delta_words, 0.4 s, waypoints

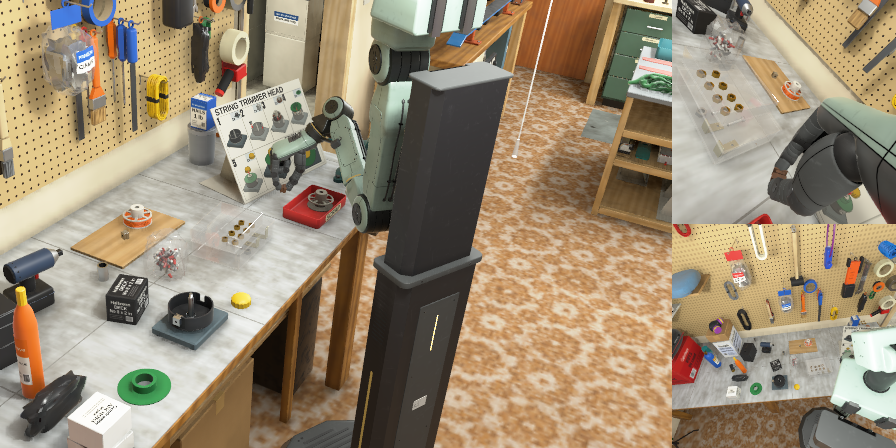R -52 1000 1919, -8 100 -4, -98 -8 -15, 2, tips 20 40 148, 22 68 150, 8 54 76, -13 52 67. Base. Camera 1128, 5 50 86, 100 -10 0

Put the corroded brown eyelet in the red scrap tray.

R right 61 down 51 away 55 tipaway 2 cw 2 close 2t502517495i503483494m500500500r500500500 B500500500
